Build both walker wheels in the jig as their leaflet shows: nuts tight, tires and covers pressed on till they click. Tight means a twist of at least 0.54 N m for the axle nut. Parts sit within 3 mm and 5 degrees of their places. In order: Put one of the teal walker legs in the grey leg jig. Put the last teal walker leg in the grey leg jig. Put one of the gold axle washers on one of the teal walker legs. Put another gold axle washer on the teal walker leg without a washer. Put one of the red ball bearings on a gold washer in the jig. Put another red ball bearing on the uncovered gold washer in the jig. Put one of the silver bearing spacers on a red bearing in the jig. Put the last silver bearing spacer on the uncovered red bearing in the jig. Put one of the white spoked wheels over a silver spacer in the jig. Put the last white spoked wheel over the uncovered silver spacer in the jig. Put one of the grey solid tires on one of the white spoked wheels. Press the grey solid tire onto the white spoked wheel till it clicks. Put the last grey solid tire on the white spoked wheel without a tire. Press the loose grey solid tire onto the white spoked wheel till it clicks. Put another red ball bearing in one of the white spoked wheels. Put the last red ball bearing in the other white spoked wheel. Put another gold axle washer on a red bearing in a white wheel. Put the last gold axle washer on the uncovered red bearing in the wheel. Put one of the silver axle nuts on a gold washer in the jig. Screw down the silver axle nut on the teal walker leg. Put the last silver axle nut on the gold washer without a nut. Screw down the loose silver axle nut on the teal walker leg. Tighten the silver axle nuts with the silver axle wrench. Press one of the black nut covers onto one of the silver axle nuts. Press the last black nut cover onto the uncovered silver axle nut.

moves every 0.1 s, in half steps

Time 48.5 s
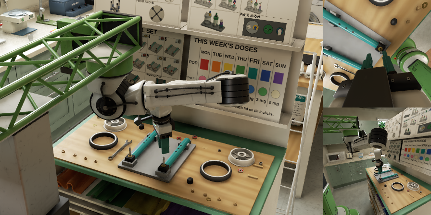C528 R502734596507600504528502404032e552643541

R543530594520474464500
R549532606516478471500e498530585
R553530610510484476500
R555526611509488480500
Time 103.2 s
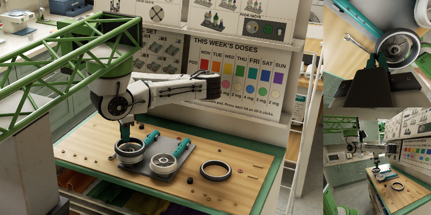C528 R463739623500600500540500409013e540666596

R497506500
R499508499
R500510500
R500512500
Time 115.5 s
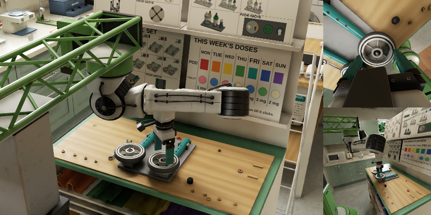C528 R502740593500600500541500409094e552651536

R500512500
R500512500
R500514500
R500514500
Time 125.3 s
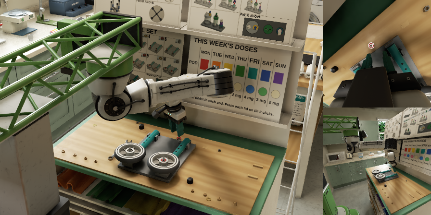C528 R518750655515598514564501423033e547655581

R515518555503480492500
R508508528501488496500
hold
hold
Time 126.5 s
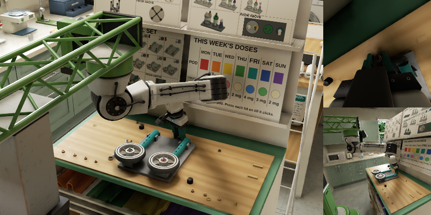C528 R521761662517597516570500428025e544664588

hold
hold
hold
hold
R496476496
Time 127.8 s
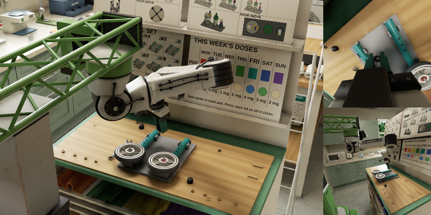C528 R498739639518597515564501423020e547648582

R414482416500508500500
R414480416497508500500
R417482416497508500500
R419482419500508500500
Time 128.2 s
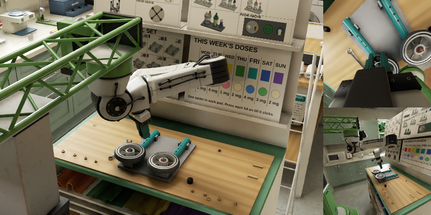C528 R481735622519597514560500420020e544648589

R426484426500508500500
R443488444500508500500e474526550
R461492462e478528538
R481496480e487514521
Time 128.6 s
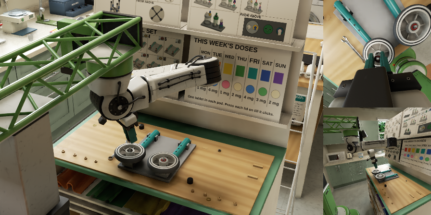C528 R470732611519597514556500417020e539653599

R493498493
hold
hold
R500508500
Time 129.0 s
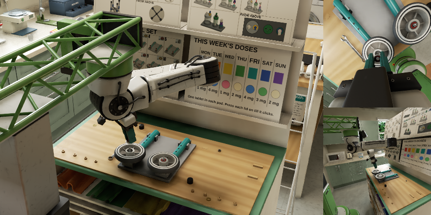C528 R470732611519597513556500417020e538653600

R500516500
R499518501
R500518500
R500518500
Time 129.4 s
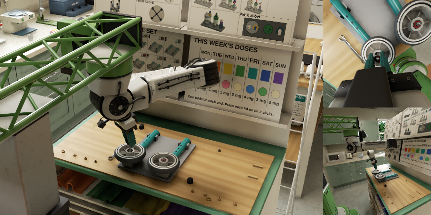C528 R470736611519597513556500417020e538655600

R500518500
R500514500
R500514500
R499518499
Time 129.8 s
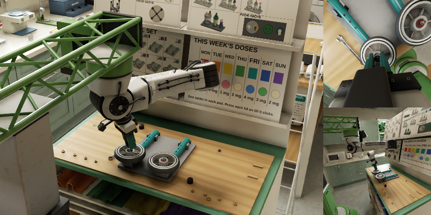C528 R470739611519597513556500417020e537658600

R499522499
R500516500
R500508500500500500514
R500504500500500500513
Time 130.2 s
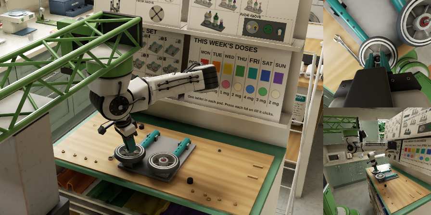C528 R470743611519597513556500417020e537660601

hold
hold
hold
hold
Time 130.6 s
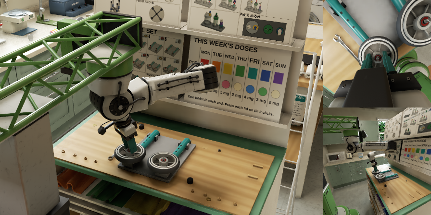C528 R470743611519597513556500417033e537660601

hold
hold
R499474501
R494452511499500501497
R475454541497498503500
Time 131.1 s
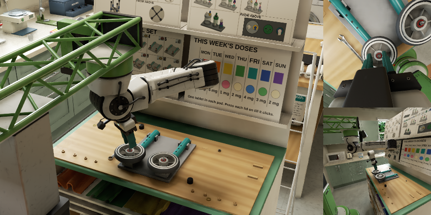C528 R469737612519597513556500417030e537657601

R456472573496496504500e471492542
R443498594494494506500
R439518601494494508500
R437528605496494507500
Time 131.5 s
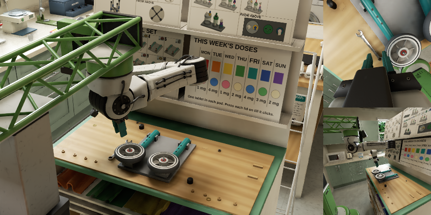C528 R457737632514599509559499420030e529658611

R437528605496494507500
R437530605496492507500
R437530605494492508500
R437530605496494507500e434536544
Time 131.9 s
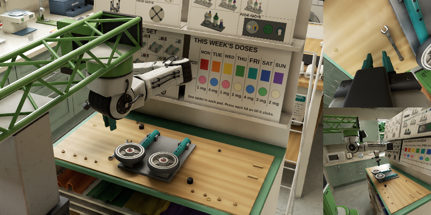C528 R445743652509599506563499422030e515663623

R437528605496494507500e427538542
R437528605496492507500
R437528605496492507500
R439530601497494508500
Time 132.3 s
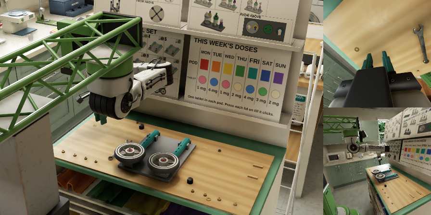C528 R430749677504600501567499426030e498670632

R445528592498494507500
R458520571499496504500
R471512550500496503500
R485508525500498503500
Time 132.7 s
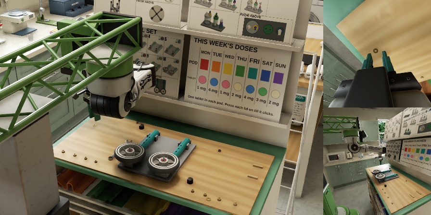C528 R422753690500600499569499428030e482675637

hold
hold
hold
R500520500
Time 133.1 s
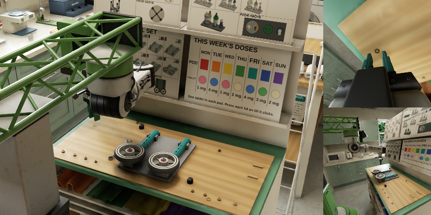C528 R421754691500600500569500428030e481675637

R497540500501500499500
R496546499
R499538499501500501470
R501522499
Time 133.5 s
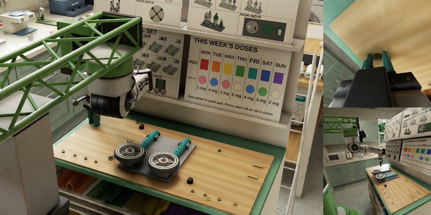C528 R421763691500600500569500428030e479679636

R501508499500500500500
hold
hold
hold
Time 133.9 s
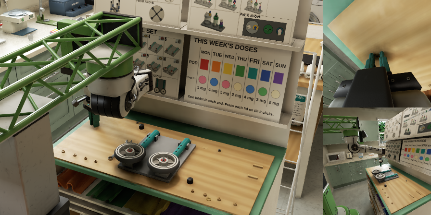C528 R421763691500600500569500428016e479680636

hold
hold
hold
hold
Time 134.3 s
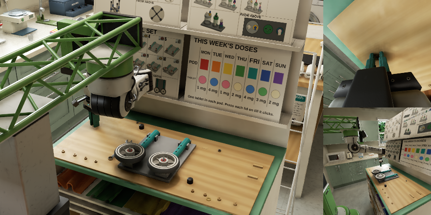C528 R421763691500600500569500428016e479680636

R506484489
R516466473
R534460445
R548464417500500500500
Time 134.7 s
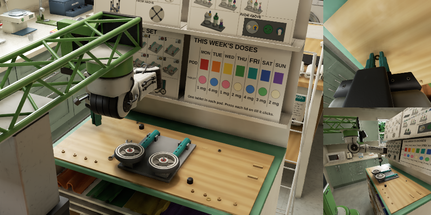C528 R426757682500600501569501428016e487677635

R558466402
R559466396
R559466396e591482454
R561466396e584484449
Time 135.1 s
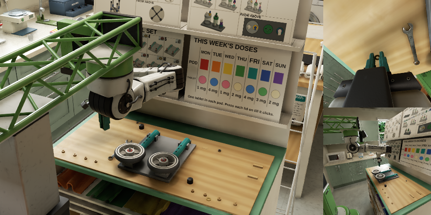C528 R438750661500600501569501428016e508672626

R561466396
R560468398
R559468396
R559466396
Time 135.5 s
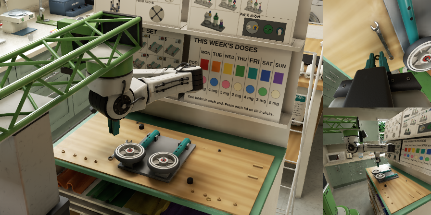C528 R451743639500600501569501428016e525667614

R560466398
R560466398
R557468401e562474415
R553470408e554474415
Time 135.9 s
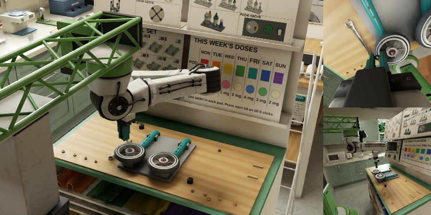C528 R462737621500600501569501428016e539660597

R541476430e542478429
R529484452
R516492476
hold
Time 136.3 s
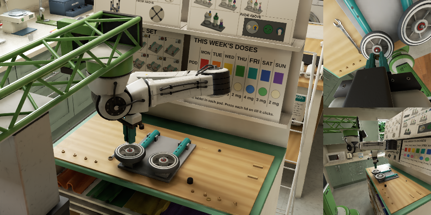C528 R468733610500600500569500428016e546657585

hold
hold
R500506503
R501512504
R501516501
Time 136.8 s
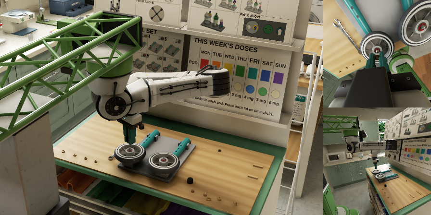C528 R469734610500600500569500428016e546657586

R501516501
R500514500
R500514500
R500514500
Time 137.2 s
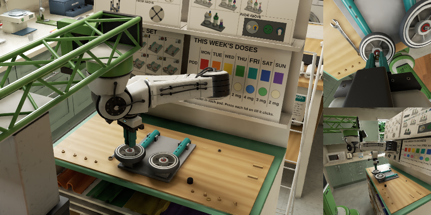C528 R469737610500600500569500428016e545659586

R500514500
R499512499
R499508499
R500506500
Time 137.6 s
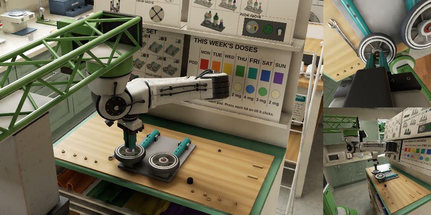C528 R469740610500600500569500428016e545661586

R500506500
hold
hold
hold
R500508500
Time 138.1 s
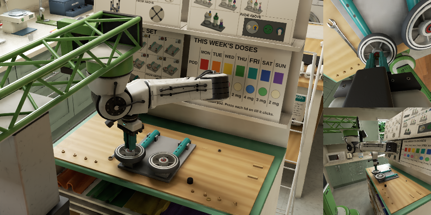C528 R469741610500600500569500428016e545662586

R500514500
R500512500
R500506500500500500515
R500502500500500500513
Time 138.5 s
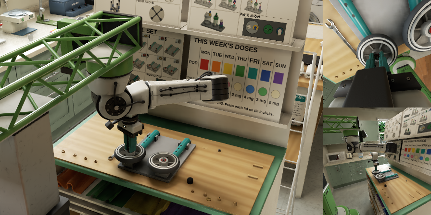C528 R469744610500600500569500428016e545663586

hold
R500500500
hold
hold
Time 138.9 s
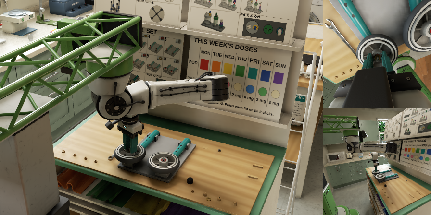C528 R469744610500600500569500428029e545663586

hold
hold
R507474493500506500500
R523454483500516500504
R557462461500542500500
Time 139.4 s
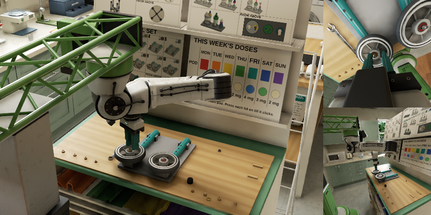C528 R472738608500600500563500422029e547660583

R587482441500566500500e544482344
R603492428500576500500
R605496427500578500497
R606496426500580500500
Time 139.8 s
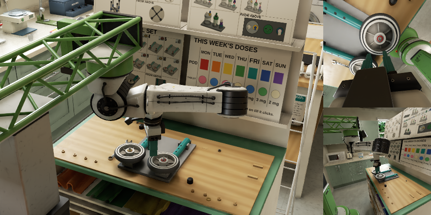C528 R491736595500600500519501402033e553655546

R606496426500580500500
R606498426500580500507e450476324
R606498426500580500514e436482345
R606496426500580500500
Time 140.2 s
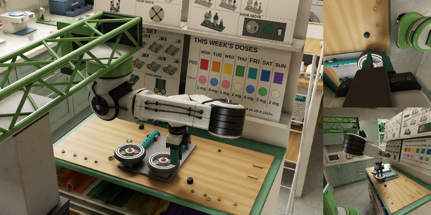C528 R516736578500600501454500411030e544649507

R606496428500578500500
R603498431500576500500
R597496434499572499496
R576498446499558499500
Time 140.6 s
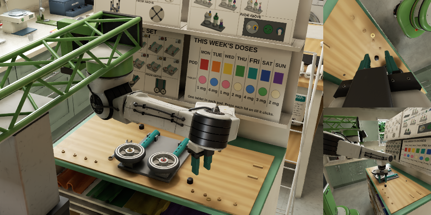C528 R537735563500600500415500448044e531646488

R552498464500540500500
R527500482500520500500
hold
R500500500
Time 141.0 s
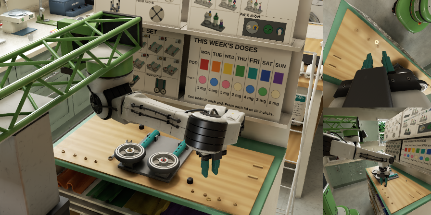C528 R543735560500600500409500460030e527645484

hold
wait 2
R500504500e500508500
R500516500e499522499
R500532500e499538499
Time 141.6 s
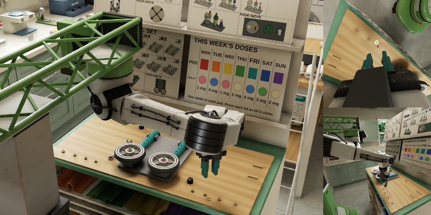C528 R543737560500600500409500459030e527647484

R499546501e500548500
R499554501e501552501
R500554500e501552501
R500548500e500548500
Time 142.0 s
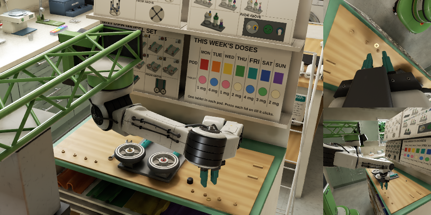C528 R542747560500600500409500459030e528658484

R500540500e499542499
R500528500e497532497
hold
R499502499
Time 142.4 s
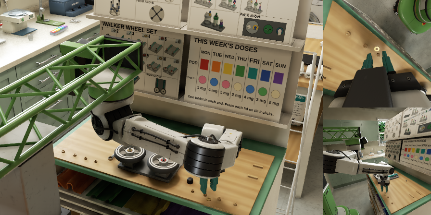C528 R542754560500600500409500459030e527665484

hold
hold
hold
R501520501
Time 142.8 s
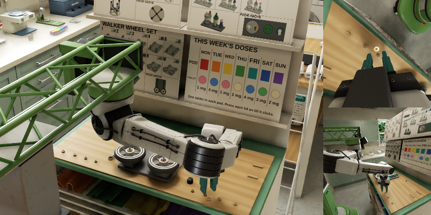C528 R542754560500600500409500459030e527665484

R501540501
R501546501
R500538500499502499470
R500522500
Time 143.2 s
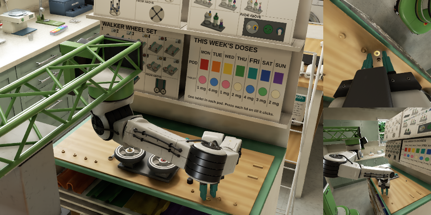C528 R543762560500600500409500460030e529670485

hold
hold
hold
hold
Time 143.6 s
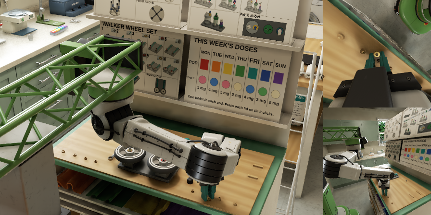C528 R542763560500600500408500460016e529671486

hold
hold
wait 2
R499476501
R493448507
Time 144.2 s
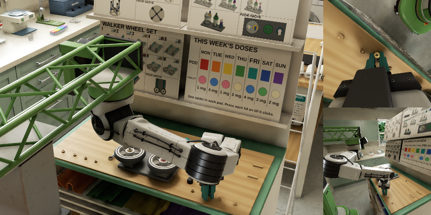C528 R542761560500600500408500460016e529670486

R470426526
R444424548
R422438566
R409452576
